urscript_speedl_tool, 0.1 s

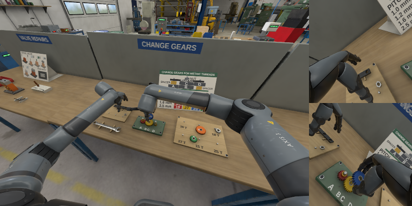R -37 502 437, 1 100 0, 10 0 99, 47, tips 17 13 123, 26 75 125, 6 78 124, -13 42 57. L -233 511 549, -1 100 -2, -17 -2 -98, 96, tips 16 13 122, 29 -106 123, 6 -107 125, -13 -40 66. Base. Head 7 42. Camera 601, 0 67 74, 100 0 0

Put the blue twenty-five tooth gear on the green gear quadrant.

speedl(in_tool([0.006, 0.000, 0.015, 0.00, 0.00, 0.00]), a=5) # right
rq_move(170) # right
set_thumb([0.000, 0.000, 0.000]) # right
set_index([0.000, 0.000, 0.000]) # right
set_middle([0.000, 0.000, 0.000]) # right
set_ring([0.000, 0.000, 0.000]) # right
speedl(in_tool([-0.193, -0.072, 0.017, -0.02, 0.00, -0.36]), a=5) # left
rq_move(0) # left
set_thumb([0.000, 0.000, 0.000]) # left
set_index([0.000, 0.000, 0.000]) # left
set_middle([0.000, 0.000, 0.000]) # left
set_ring([0.000, 0.000, 0.000]) # left
set_base([0.000, 0.000, 0.00])
set_head([0.00, 0.00])
